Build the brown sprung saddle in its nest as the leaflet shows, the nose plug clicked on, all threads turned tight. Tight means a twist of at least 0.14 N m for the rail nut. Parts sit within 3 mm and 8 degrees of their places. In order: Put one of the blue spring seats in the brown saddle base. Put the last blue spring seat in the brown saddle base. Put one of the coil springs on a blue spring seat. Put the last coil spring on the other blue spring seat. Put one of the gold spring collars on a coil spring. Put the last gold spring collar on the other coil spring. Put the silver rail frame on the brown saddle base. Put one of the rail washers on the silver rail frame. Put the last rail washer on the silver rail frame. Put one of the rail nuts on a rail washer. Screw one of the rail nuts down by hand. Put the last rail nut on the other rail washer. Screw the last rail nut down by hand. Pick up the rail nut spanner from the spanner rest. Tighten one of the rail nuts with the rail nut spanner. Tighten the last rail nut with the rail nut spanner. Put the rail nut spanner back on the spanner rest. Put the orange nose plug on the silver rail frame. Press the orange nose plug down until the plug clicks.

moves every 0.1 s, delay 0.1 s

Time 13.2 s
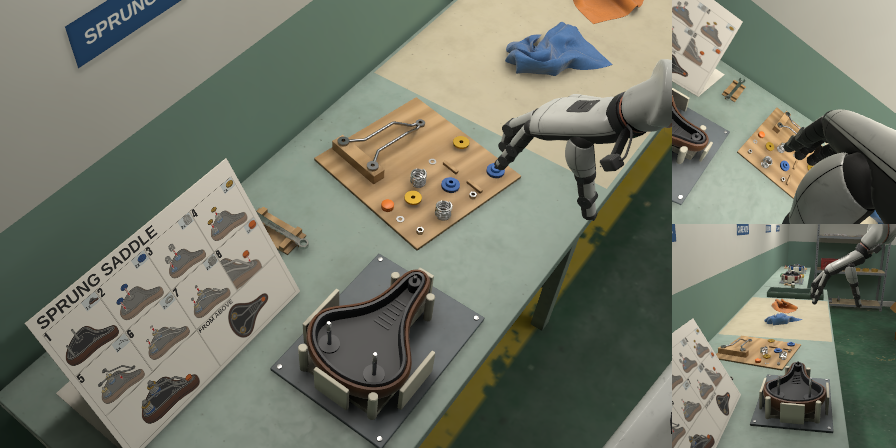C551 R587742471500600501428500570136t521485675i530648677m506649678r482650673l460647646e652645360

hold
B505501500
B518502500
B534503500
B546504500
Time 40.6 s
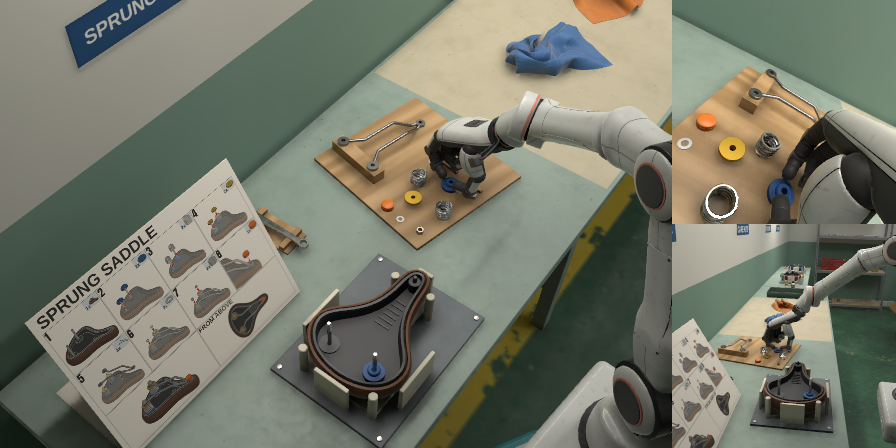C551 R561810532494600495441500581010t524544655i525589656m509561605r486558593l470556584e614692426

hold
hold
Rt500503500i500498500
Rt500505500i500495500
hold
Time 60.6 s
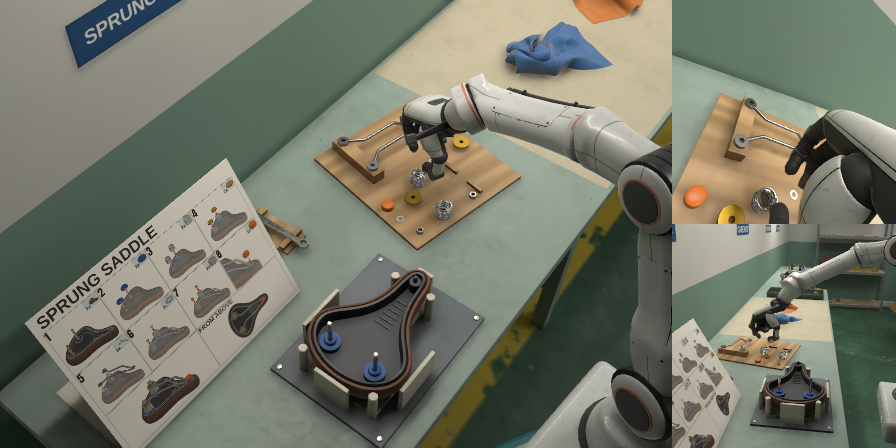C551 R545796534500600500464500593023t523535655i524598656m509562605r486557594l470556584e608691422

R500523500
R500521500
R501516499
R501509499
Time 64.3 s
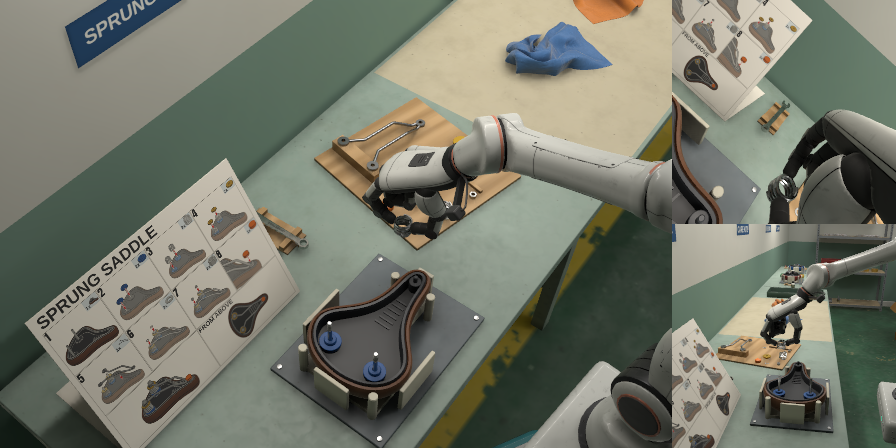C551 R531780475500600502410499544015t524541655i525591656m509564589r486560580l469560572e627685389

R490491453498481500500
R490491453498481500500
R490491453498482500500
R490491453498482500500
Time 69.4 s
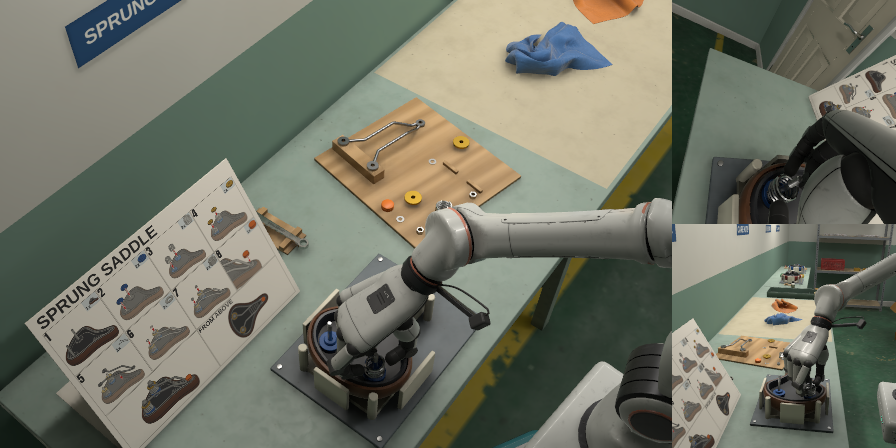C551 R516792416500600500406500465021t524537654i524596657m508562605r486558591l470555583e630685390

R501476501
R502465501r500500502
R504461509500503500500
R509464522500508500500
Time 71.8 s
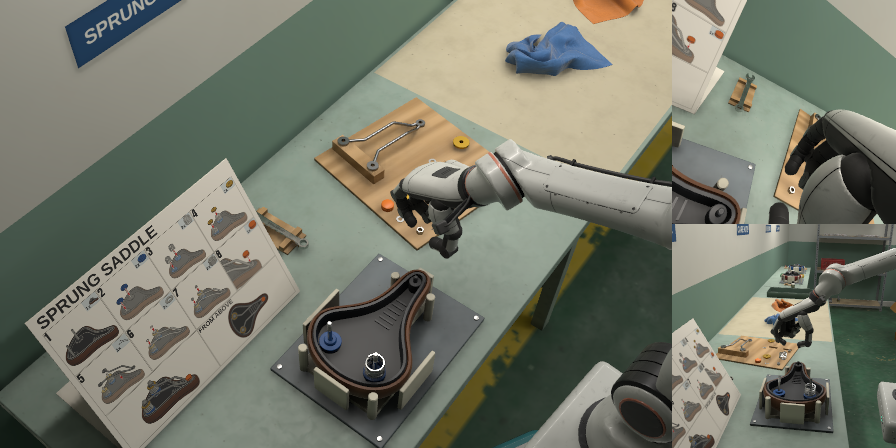C551 R541782477499600499443500582024t523535654i524598657m509562605r486558593l470555585e635686382

R511505528501519499500
R512506528501518499500
R512506528502518499500
R511506528502518499500
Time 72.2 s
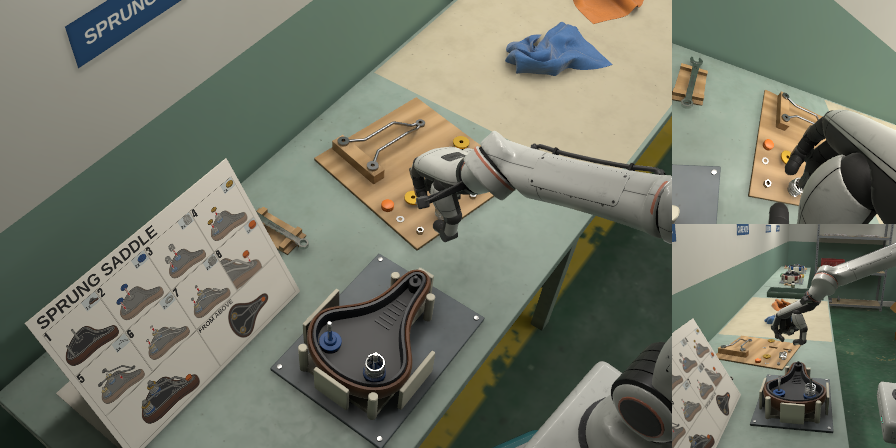C551 R546784489499600499468501595024t523535654i524598657m509562605r486558594l470555585e629685387

R511506529501518499500
R513507532501518499500
R514509535501516499500
R515512538501511499500
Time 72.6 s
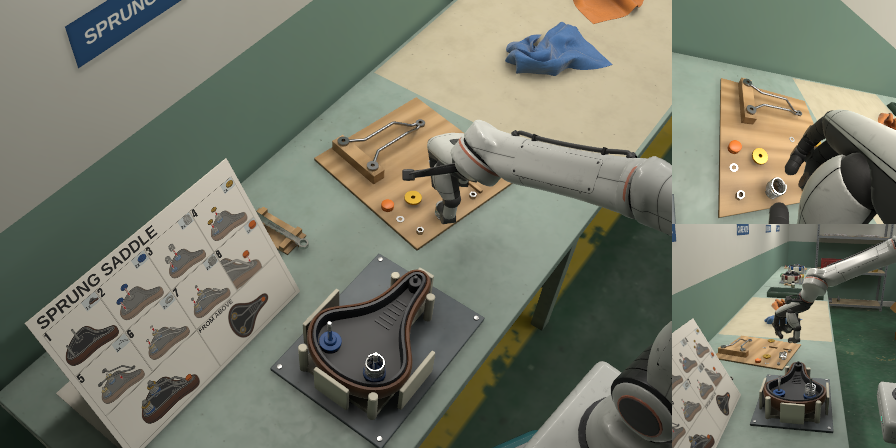C551 R551787502499600499494501600024t523535654i524598657m509562605r486558594l470555585e623685395

R513515531501506500500
R508517518
R504513507
R502507501501500499500
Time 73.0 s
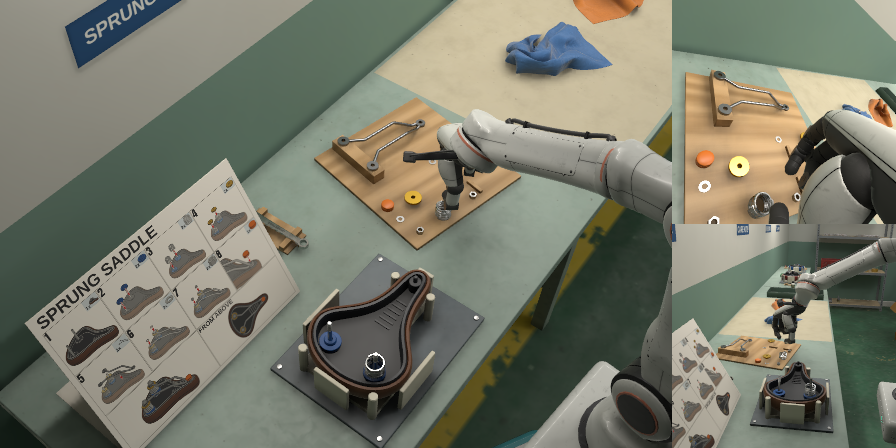C551 R556793513499600499503501600024t523535654i524598657m509562605r486558594l470555585e616686403

hold
R500500499
hold
hold
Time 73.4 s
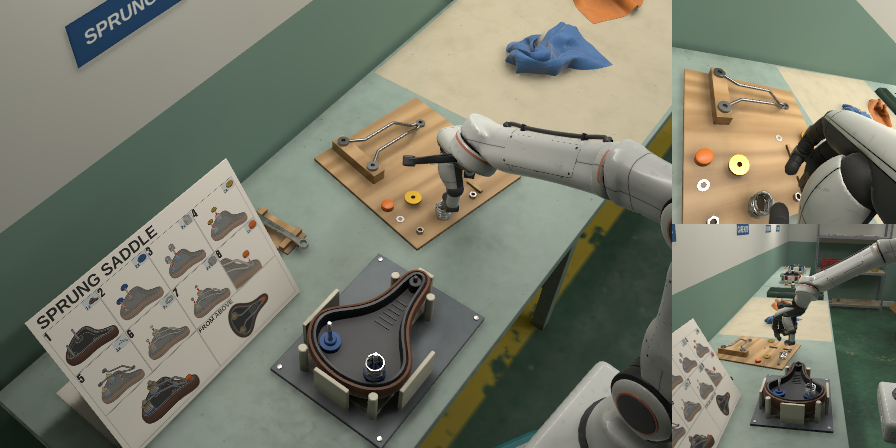C551 R556794513500600500503500600024t523535654i524598657m509562605r486558594l470555585e616686404

R500505499
R500511498
R500518498
R501522499
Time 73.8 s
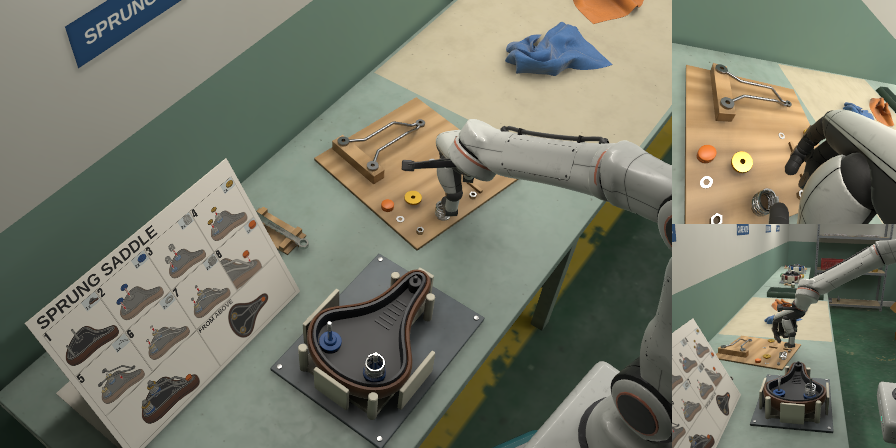C551 R556799513500600500503500600024t523535654i524598657m509562605r486558594l470555585e615686406

R501524499
R500521499
R500515499
R501509499
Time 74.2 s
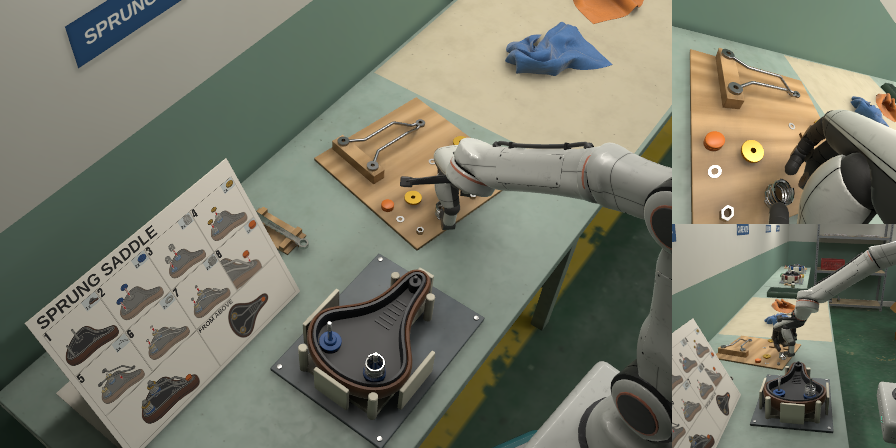C551 R556808513500600500503500600024t523535654i524598657m509562605r486558594l470555585e612687409

R501504499
hold
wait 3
Rt501504500i501497500
Rt501506500i501495500
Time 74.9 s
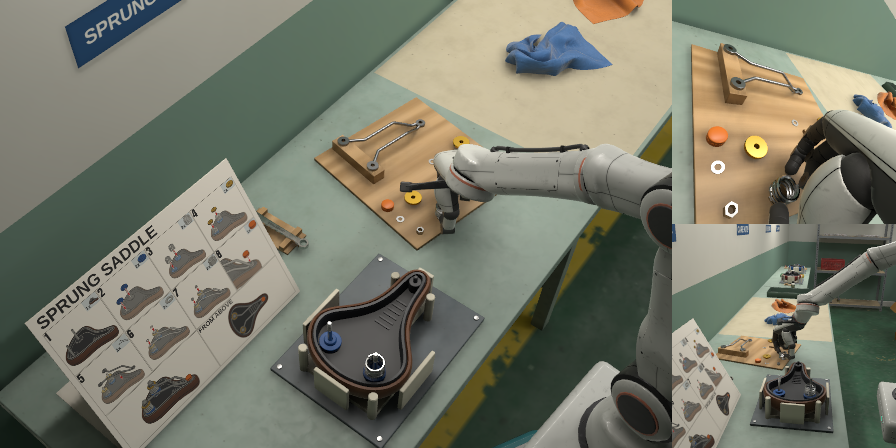C551 R556809512500600500503500600024t523535654i524598657m509562605r486558594l470555585e611688410

Ri501495500
Ri500495500
Ri500495500
Rt500496500i500498500
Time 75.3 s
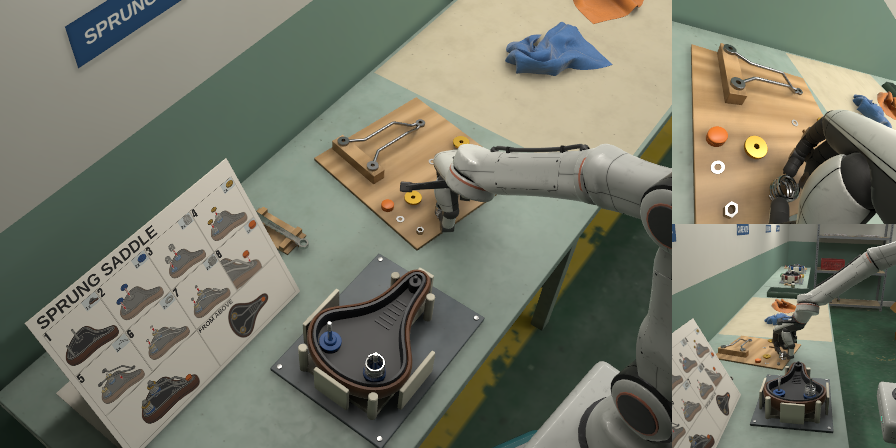C551 R556809512500600500503500600015t524541655i524592657m509562605r486558594l470555585e611688410

Rt500499499i500498498r500500499l501500499
Rt500503499i500497498m500500496r500500496l501501496
Rt500506499i501494498
Ri501495499m500500495r500500496l501501496
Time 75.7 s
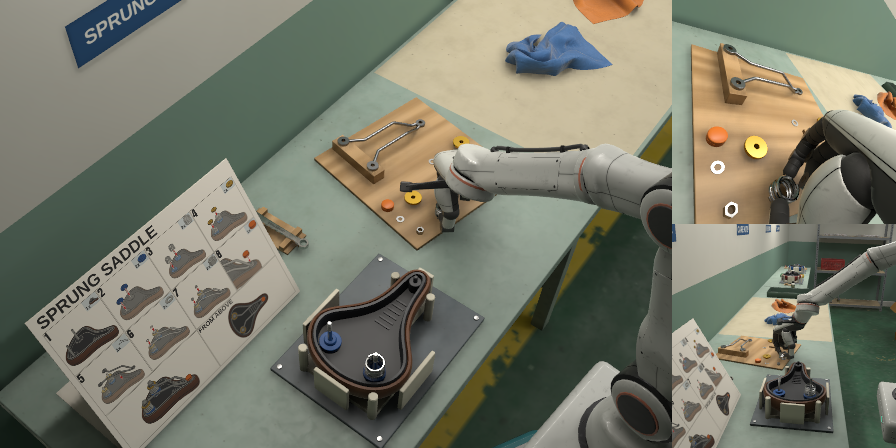C551 R556809512500600500503500600014t524540654i525590656m509562602r486558590l470556581e611688410

Rm500500496r500500496l501501496
Rm500500496r500500496
Rm500500496r499501496l500501497
R501498500m500500496r499501496l500500497
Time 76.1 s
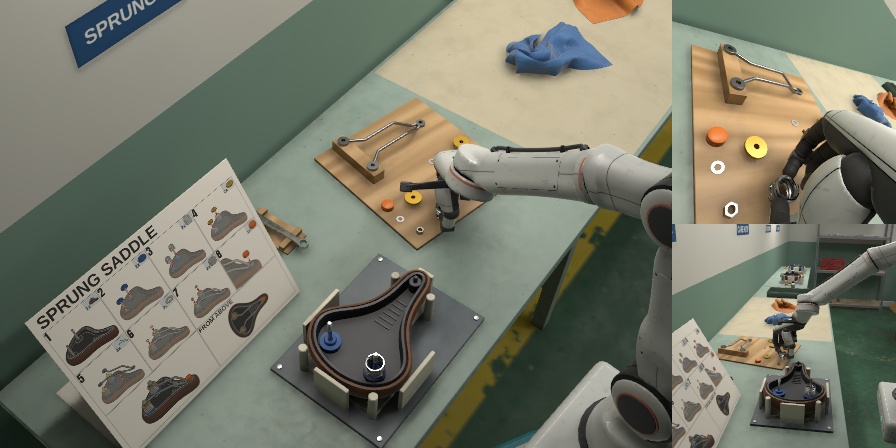C551 R556809512500600500503500600014t524540655i525590656m509562597r486558585l470557577e611688410

R501492500m500500496r500501496l500501497
R500484500m500500496r500501496l500501497
R499474498m500501496
R497467494500498500500r499502498l500501498
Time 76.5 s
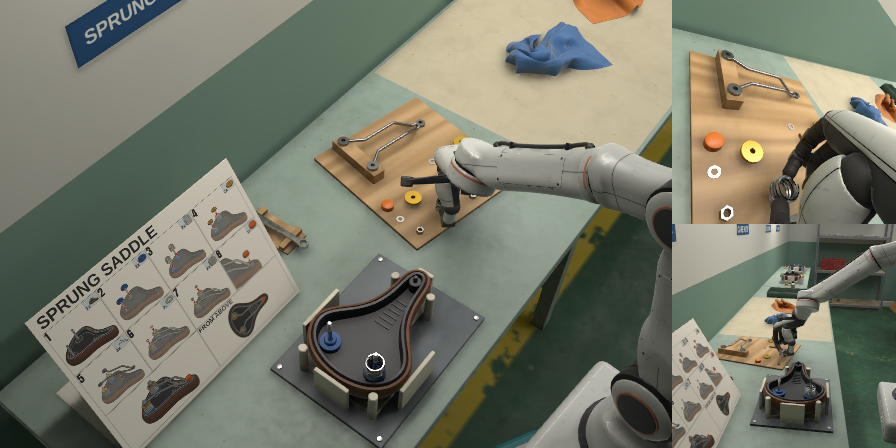C551 R555803512500600500503500600014t524540655i525590656m509562591r486559581l469559573e614687407

R491464485500494500500m500502498
R484466475500489500500
R480475469499485500500
R479485468499483500500
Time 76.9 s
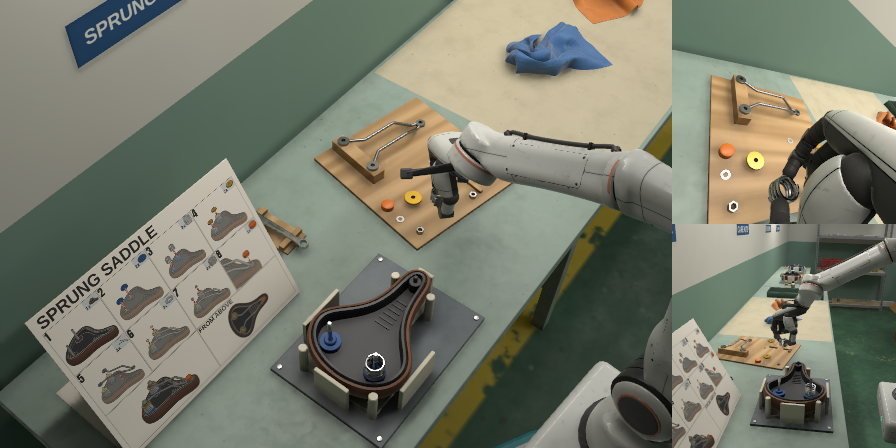C551 R550790505500600501491499600015t524540655i525590656m509564589r486560580l469559572e619685399

R478491468499482500500
R478491468499482500500
R478491467499482501500
R478491466499482501500
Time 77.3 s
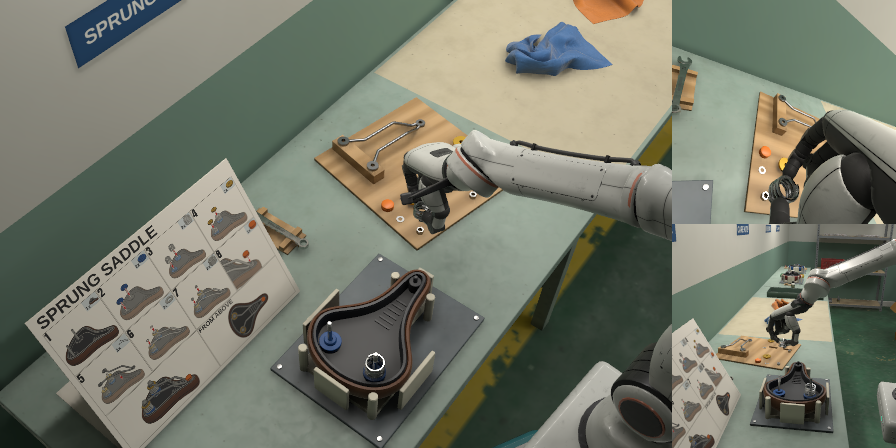C551 R539785489501600501462499592015t524540655i525590656m509564589r486560580l469559572e626685391

R478491467498482501500
R478491467498482500500
R478492467498482501500
R478491467499481501500
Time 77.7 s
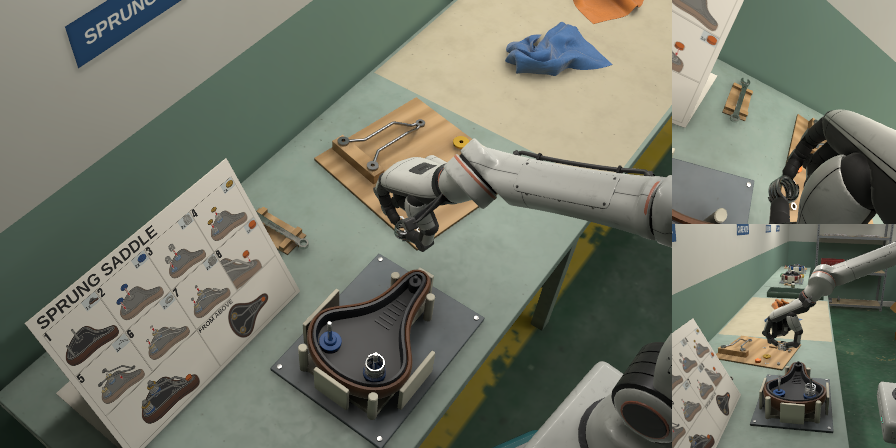C551 R530781477501600501441500581015t524540655i525590656m509564589r486560580l469559572e629685389

R479491468499482501500
R478491468498482501500
R477491467498482501500
R478491467499482501500
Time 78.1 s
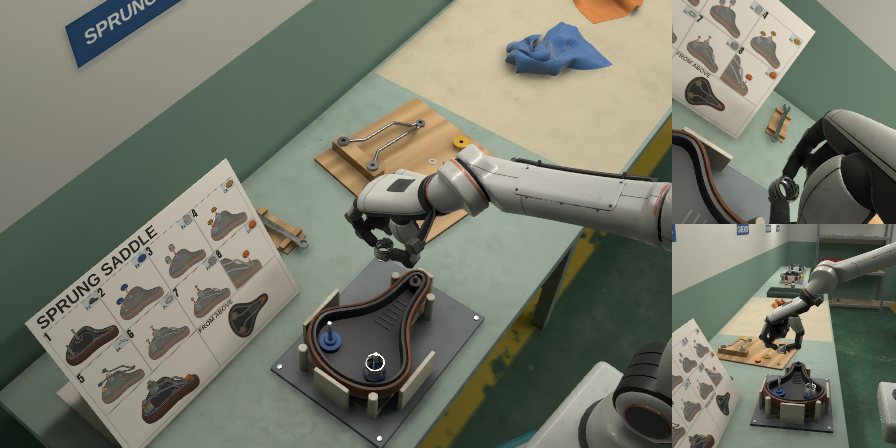C551 R519777461500600501419500559015t524540655i525590656m509564589r486560580l469559572e631686388

R479491468499482500500
R478491468498482500500
R477491467498482501500
R478492467498482501500
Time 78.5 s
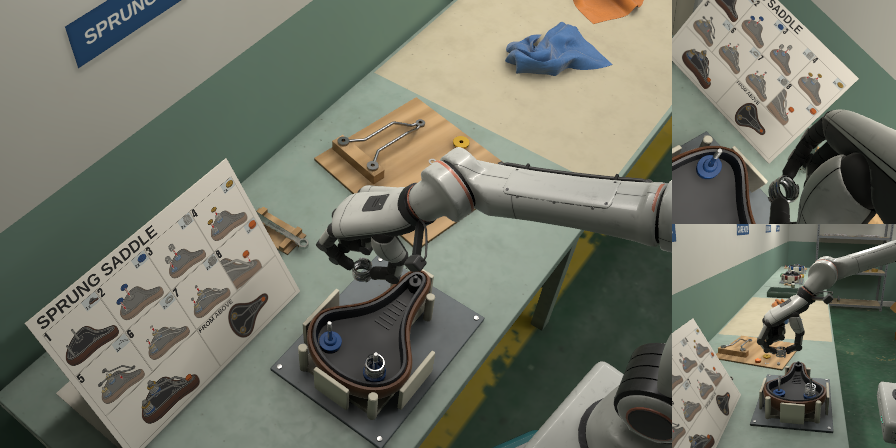C551 R509773447501600501407500535015t524540655i525590656m509564589r486560580l469559572e630685390

R478493467498482501500
R478499468498482501500
R482516473499484501500t501504499r500501499
R486531480499487501500
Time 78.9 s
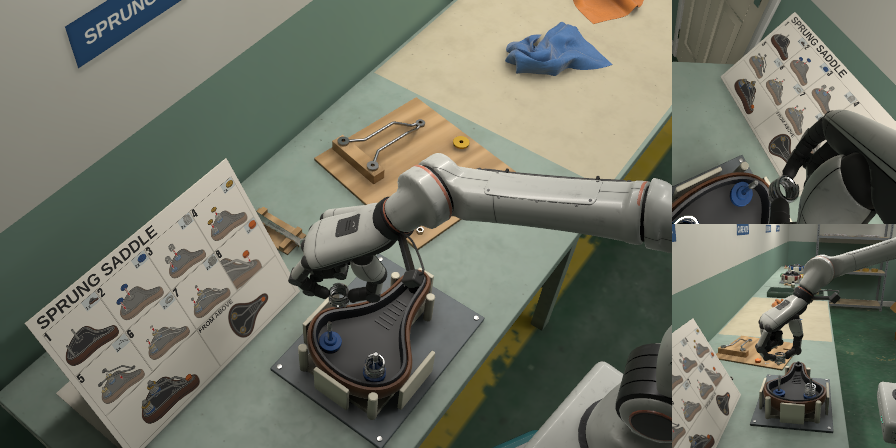C551 R501772435500600501401500513015t524540655i525590656m509564589r486560580l469559572e627685392

R493537489498492500500
R498534497
R501526500499500501500
R502516501
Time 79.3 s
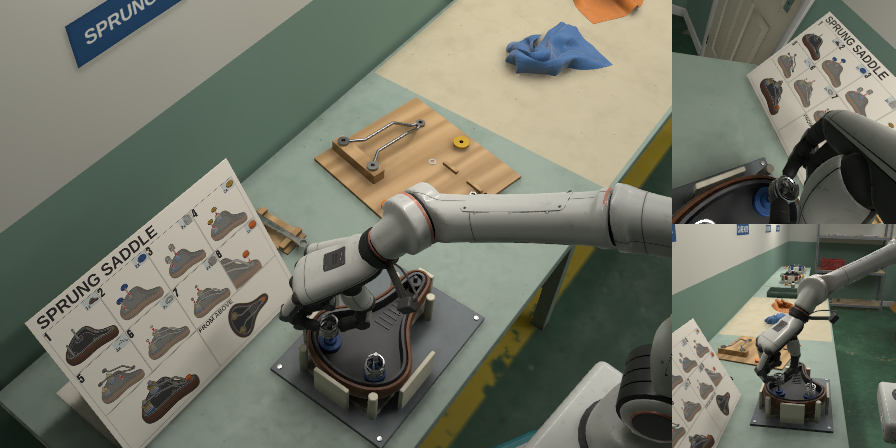C551 R498788430501600500400501503015t524540655i525590656m509564589r486561579l469559572e619685395

R502507501
hold
R501500500
hold
hold
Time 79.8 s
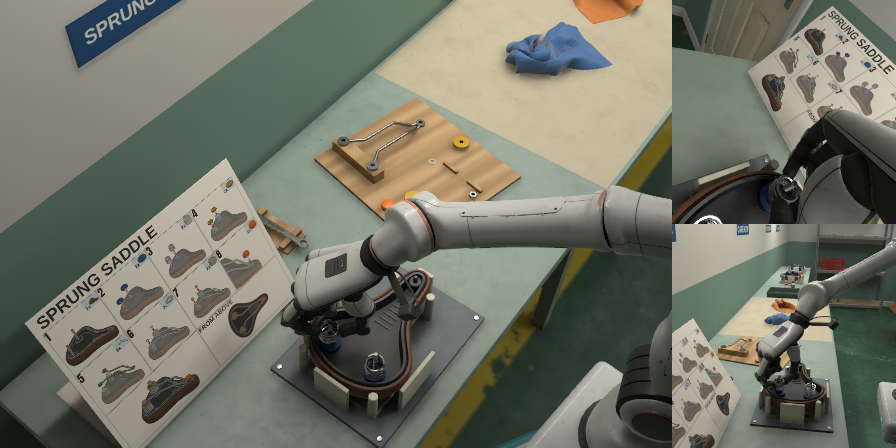C551 R498790430500600500400500503015t524540655i525590656m509564589r486561579l469559572e619685396

R502499499
R503499499
R502501499
R501503500
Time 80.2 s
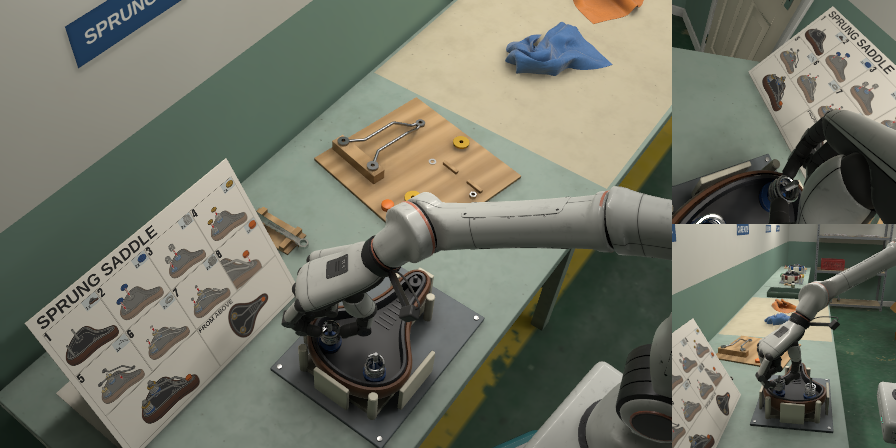C551 R498790430500600500400500503015t524540655i525590656m509564589r486561579l469559572e619685395

R501503500
R501503500
R501503500
R501503500
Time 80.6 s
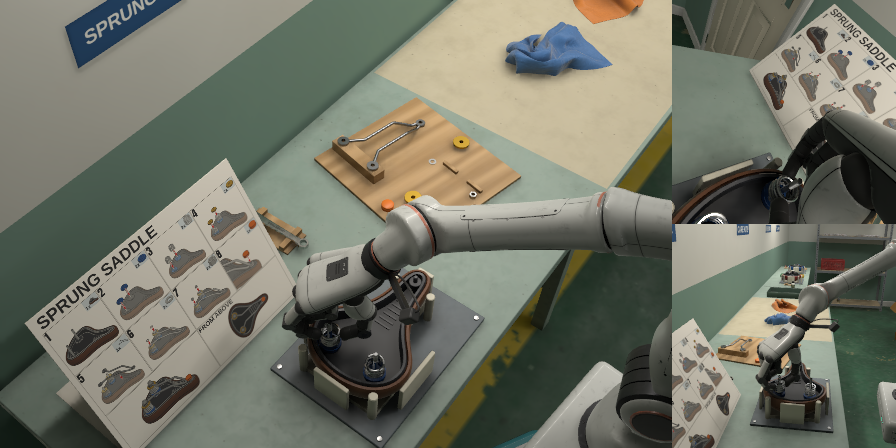C551 R498792430500600500400500503015t524540655i525590656m509564589r486561579l469559572e618685396

hold
R501500501
hold
hold
Rt501503498i500497499
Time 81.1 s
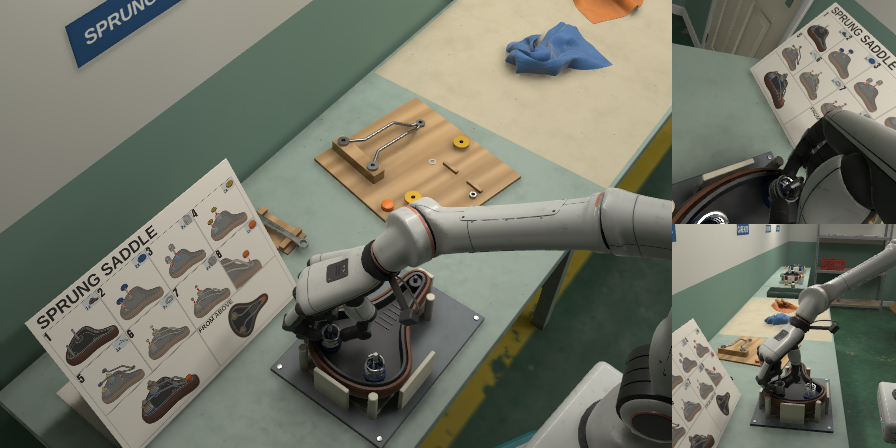C551 R498792430500600500400500503015t524540655i525590656m509564589r486561579l469559572e618685396

Rt500501500i500499500
Rt500499500i500501500
hold
Rt500498500i500502500
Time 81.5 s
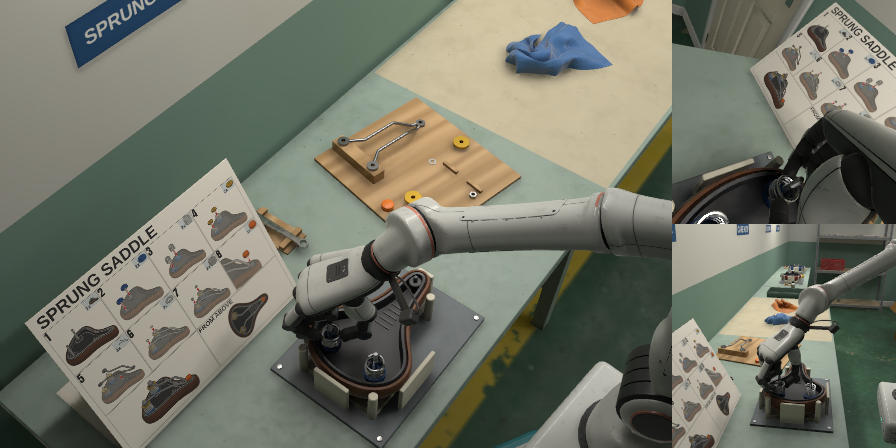C551 R498792430500600500400500503017t525539655i525591656m509564589r486561579l469559572e618685396

Rt500497500i500503500
hold
Rt499499500i499503500m500499505r500498503l501498503
Rm500498510r500499505l500498505
Rt500501500m500497511r500496507l501496505
Rt500501500m500500508r500498508l501498506
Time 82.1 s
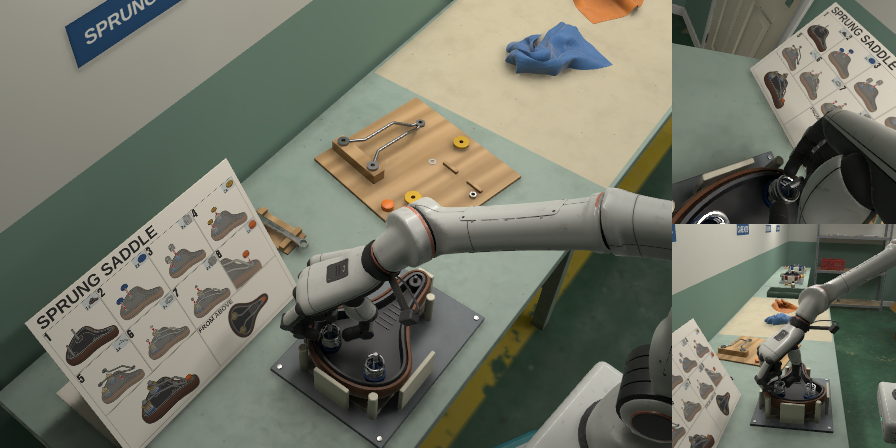C551 R499792430500600500400500503021t524537655i524595657m509562597r486559583l469557576e618685396

Rm500500505r500499506l501500505
Rm500500503r500501505l500501504
Rm500500502r500500503l500500503
Rm500500502r500500503
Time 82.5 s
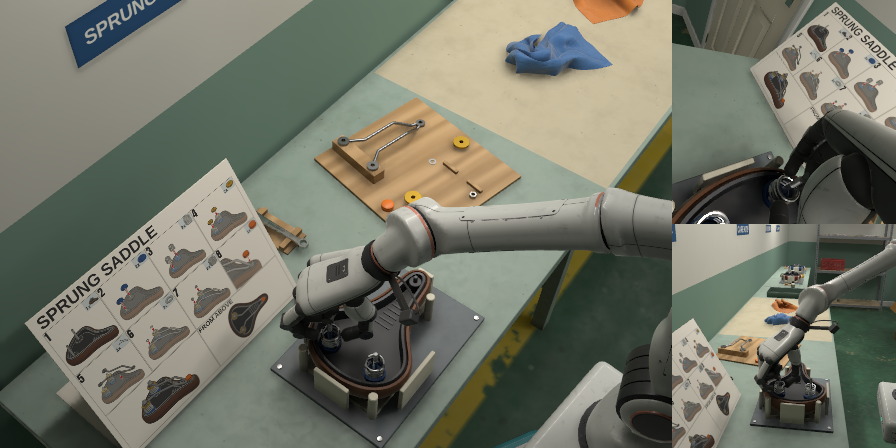C551 R498792430500600500400500503020t524537655i524596657m509562603r486557591l469556582e618685396

R501498500t500497500i500503500l501500502
R501491500t500496500i500504500
R501481500l501500501
R501468501
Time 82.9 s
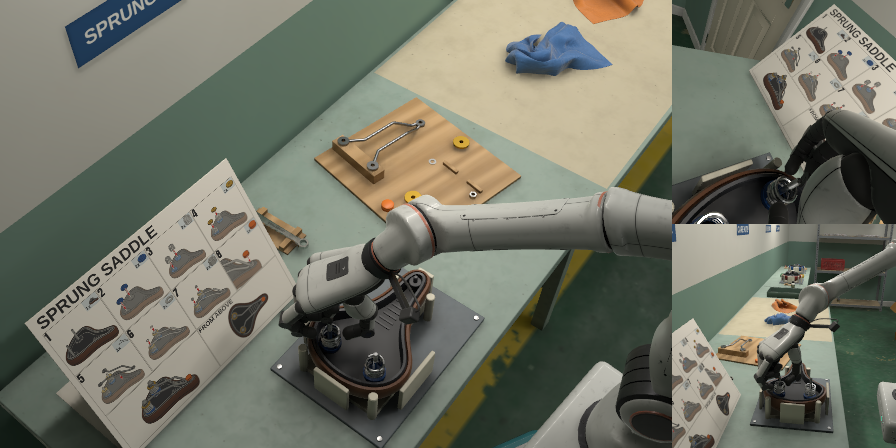C551 R498789430500600500400500503025t524534655i524599657m509562605r486557594l470556584e620685395

R503460504
R509461516500502500500
R517469530500505500500
R522485540499508500500
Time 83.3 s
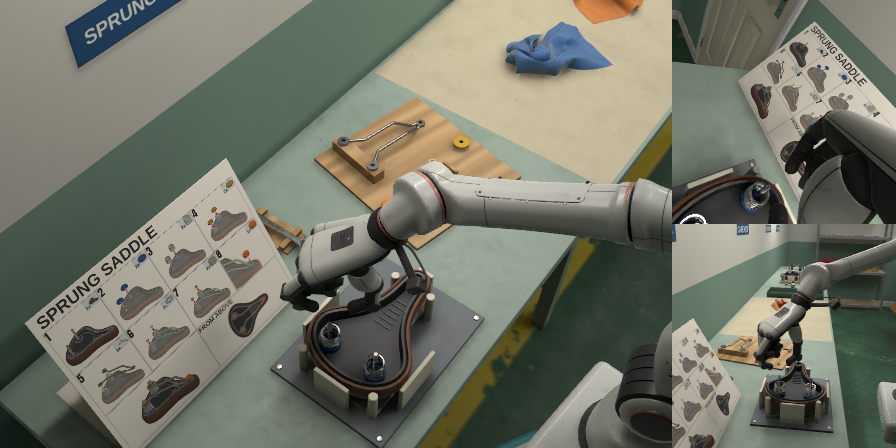C551 R502773437499600500400499507026t524534655i524600657m509562605r486557594l470556585e625685392

R525499546500511500500
R526508548500513500500
R526508548500514500500
R526509547501515499500
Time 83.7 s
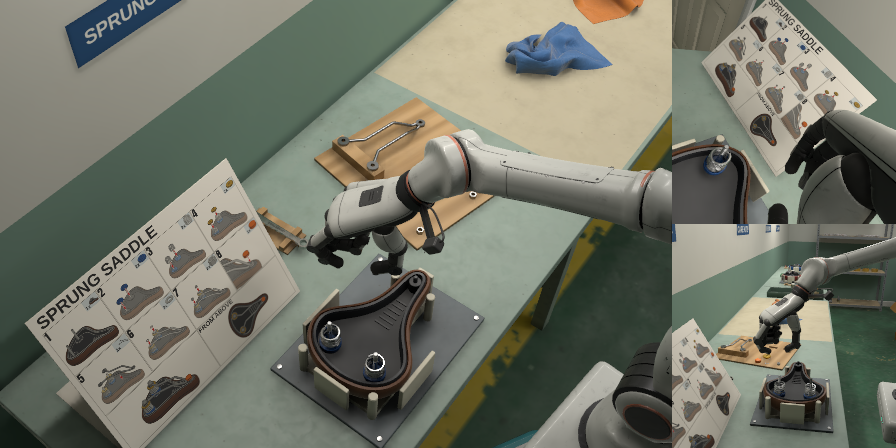C551 R512774454498600499402498522026t524534655i524600657m509562605r486557594l470556585e626685391

R526509548501515499500
R526509548502515500500
R526508548502515500500
R527508548502515499500
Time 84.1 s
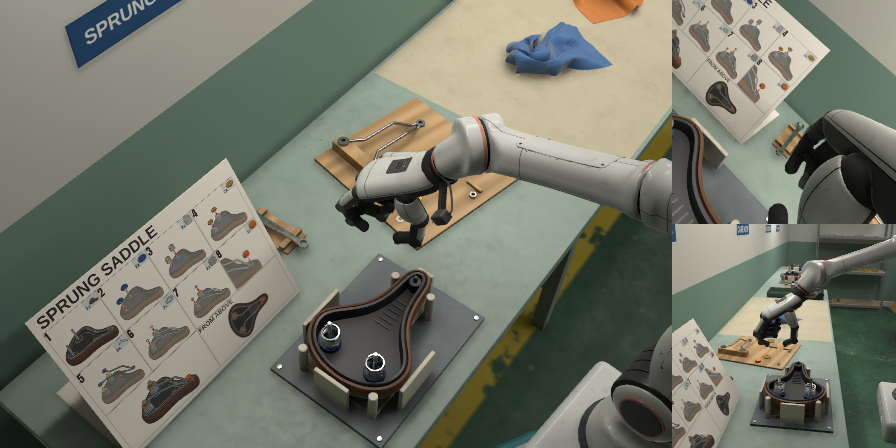C551 R524778477498600500411498546026t524534655i524600657m509562605r486557594l470556585e624685393

R526508548501515499500
R526509548501515500500
R526509548502515500500
R526508548502515500500
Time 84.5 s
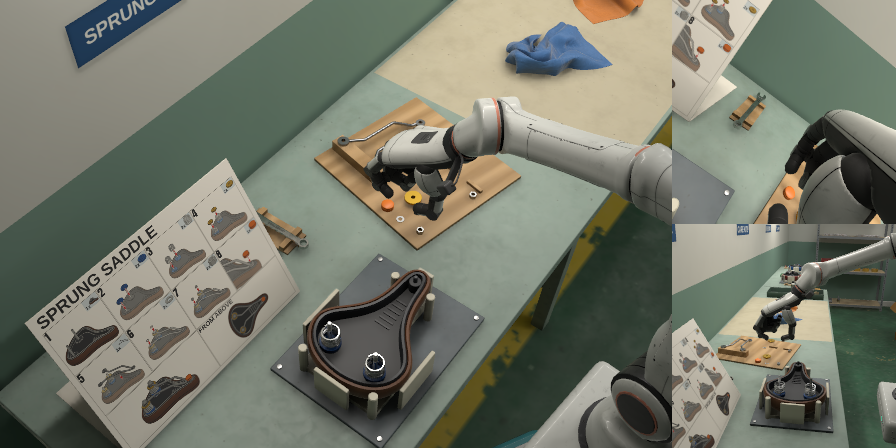C551 R536781498497600500424498564026t524534655i524600657m509562605r486557594l470556585e620685398

R526508548502515499500
R527509548502515499500
R526508547502515500500
R526508547502515500500
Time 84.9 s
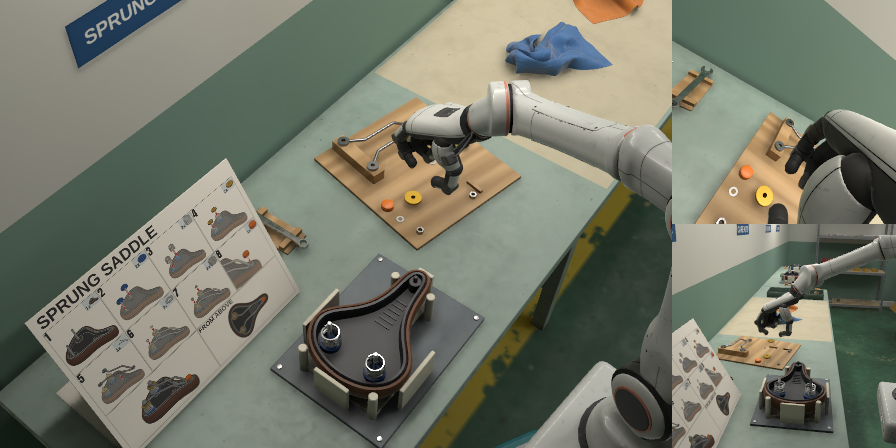C551 R547785519497600501440497580026t524534655i524600657m509562605r486557594l470556585e617686407

R526508548502515499500
R526508547502515499500
R526508548502515499500
R526508548502513499500
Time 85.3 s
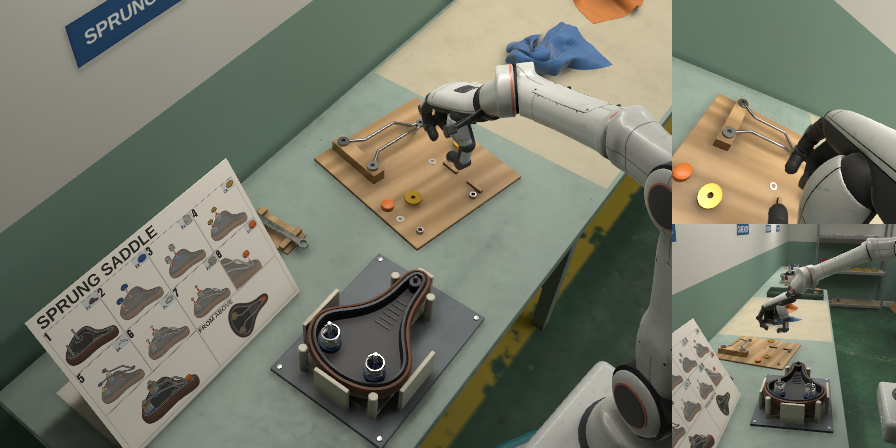C551 R558788540498600502459497591026t524534655i524600657m509562605r486557594l470556585e614690419

R525509546502510500500
R524511544502507500500
R521513538
R514514524502501499500
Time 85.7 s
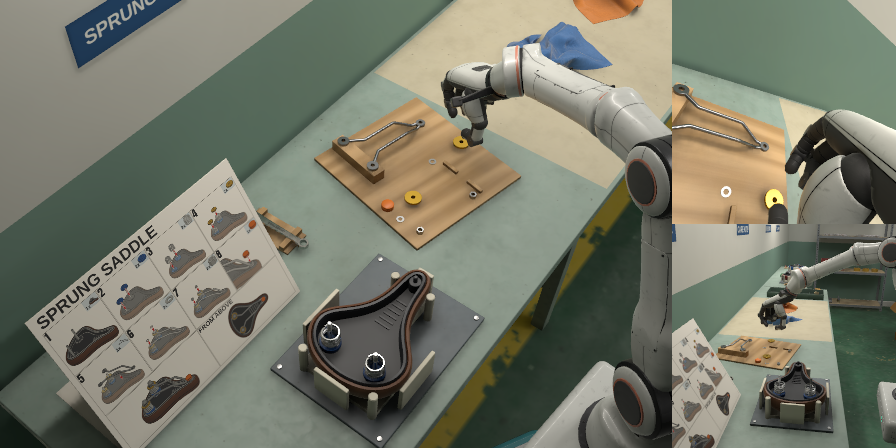C551 R567792557498600503468497595026t524534655i524600657m509562605r486557594l470556585e612694430

R507515511
R503510504
hold
hold
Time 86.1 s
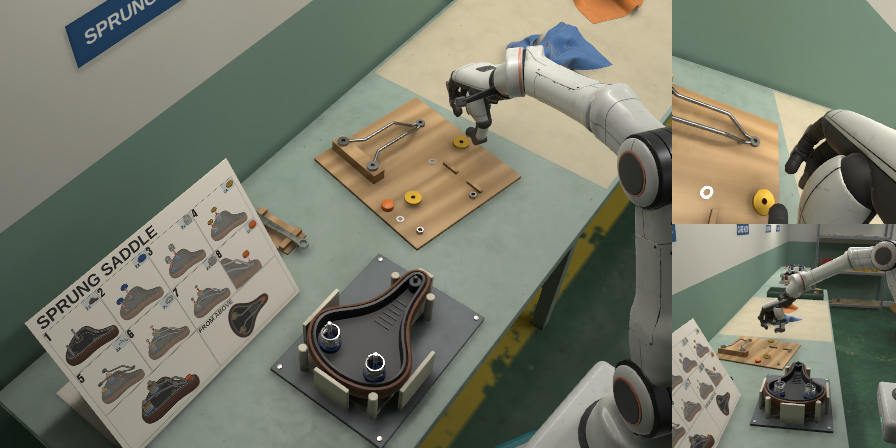C551 R570797562499600504469496595026t524534655i524600657m509562605r486557594l470556585e612697436

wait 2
R500499499
hold
R500498498
hold
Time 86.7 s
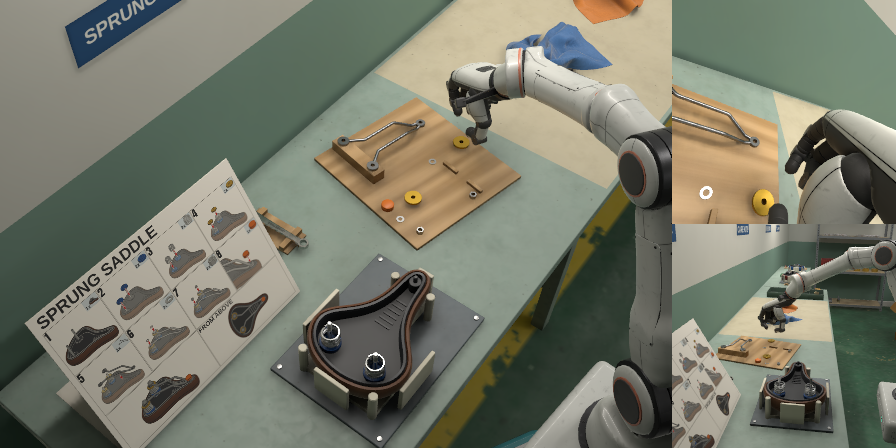C551 R570797562499600504469496595026t524534655i524600657m509562605r486557594l470556585e612697436

hold
hold
R500505499
R500511499
R500518499
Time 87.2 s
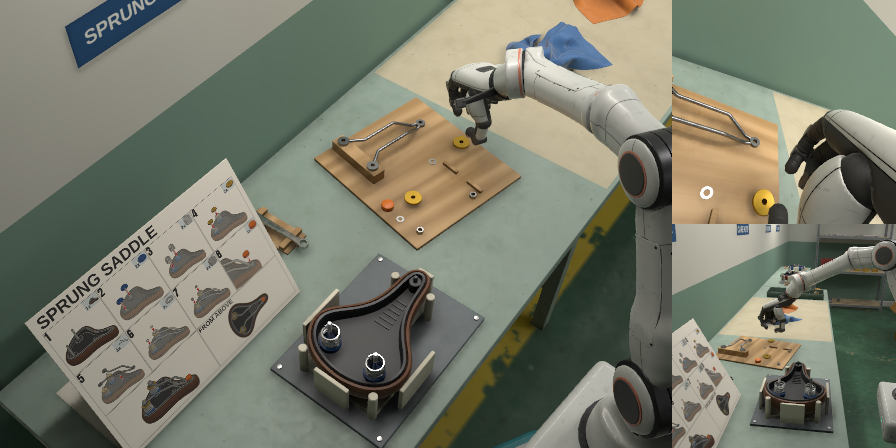C551 R570799561499600504469496595026t524534655i524600657m509562605r486557594l470556585e612697436

R501522499
R501524499
R500520500
R500515499
